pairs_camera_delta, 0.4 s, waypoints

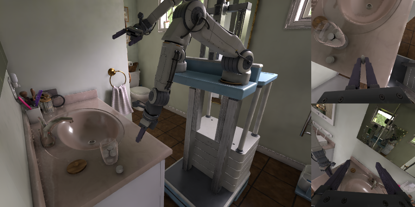R -161 -310 739, -41 62 -67, -89 -43 16, 80. L -76 163 706, -37 78 51, 40 -37 84, 12. Camera 1382, 0 -92 -40

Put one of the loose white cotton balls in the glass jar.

R: position x=+0 y=+0 z=+0 | L: position x=-102 y=-32 z=-61 rotation rx=-0.6 ry=-2.2 rz=-1.7 grip=-6
